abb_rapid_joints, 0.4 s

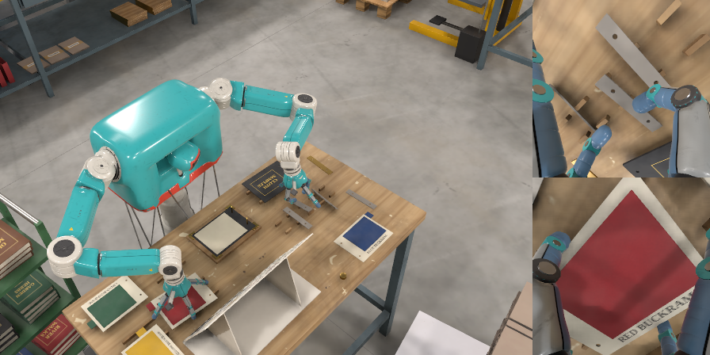R joints 63 70 -68 107 84 -81 -120, 442 -325 18, 1 0 -100, -99 16 -1, 126, tips 0 -70 123, 96 0 108, 0 70 123, -97 0 108. L joints 66 51 -55 108 -110 99 -29, 477 221 77, 18 7 -98, -7 -99 -9, 33, tips 0 23 111, 95 0 110, 0 -23 111, -95 0 110. Torso joints 431. Base. Camera 1313 -795 1494, -50 50 -71, 74 67 -4
T_ROB_R: MoveAbsJ [63.3,69.9,-67.5,107.3,84.2,-80.7,-120.2], vmax, fine, tool0;
T_ROB_R: g_MoveTo 126.1;
T_ROB_R: Set_thumb [0.0,-70.4,123.0];
T_ROB_R: Set_index [96.4,0.0,108.3];
T_ROB_R: Set_middle [0.0,70.5,122.9];
T_ROB_R: Set_ring [-96.7,0.0,108.1];
T_ROB_L: MoveAbsJ [65.7,51.2,-54.6,108.1,-109.5,98.5,-29.5], vmax, fine, tool0;
T_ROB_L: g_MoveTo 33.4;
T_ROB_L: Set_thumb [0.0,23.5,111.1];
T_ROB_L: Set_index [94.9,0.0,109.8];
T_ROB_L: Set_middle [0.0,-23.3,111.0];
T_ROB_L: Set_ring [-94.9,0.0,109.8];
Set_torso [430.5];
Set_base [0.0,0.0,0.0];

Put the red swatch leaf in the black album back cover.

T_ROB_R: g_MoveTo 109.3;
T_ROB_R: Set_thumb [0.0,-41.1,128.1];
T_ROB_R: Set_index [91.4,0.0,112.3];
T_ROB_R: Set_middle [0.0,26.0,126.9];
T_ROB_R: Set_ring [-91.7,0.0,112.1];
T_ROB_L: g_MoveTo 33.6;
T_ROB_L: Set_thumb [0.0,23.7,111.0];
T_ROB_L: Set_index [96.0,0.0,108.5];
T_ROB_L: Set_middle [0.0,-22.6,111.3];
T_ROB_L: Set_ring [-96.0,0.0,108.5];
